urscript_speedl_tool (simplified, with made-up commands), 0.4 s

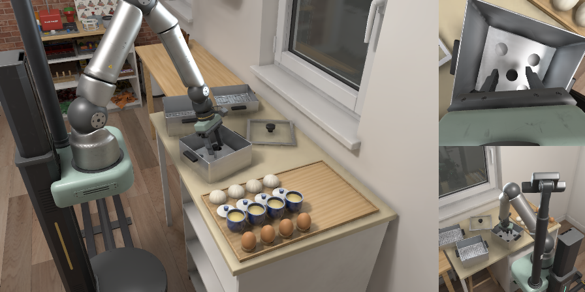R -20 767 1157, 26 95 -15, -50 0 -87, 59. Base. Camera 837, 0 55 84, 100 1 0

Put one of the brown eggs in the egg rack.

speedl(in_tool([0.132, 0.042, -0.090, 0.00, -0.04, -0.03]), a=5)
rq_move(118)
set_base([0.000, 0.000, 0.000])
